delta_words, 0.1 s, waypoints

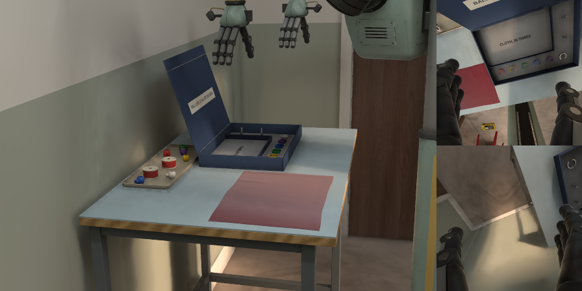R 275 237 2124, 0 100 0, -58 0 -81, 126, tips 0 -75 145, 23 74 147, 0 74 147, -23 74 147. L 46 228 1715, 0 100 0, 58 0 81, 126, tips 0 76 145, 23 -74 147, 0 -74 147, -23 -74 147. Base. Camera 535, -1 28 96, 100 4 0

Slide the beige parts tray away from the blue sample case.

R right 0 tipaway 0i500500500m500500500r500500500 L left 32 down 21 near 35 tipaway 0 close 10t500490500i500510500m500510500r500510500 B500500500
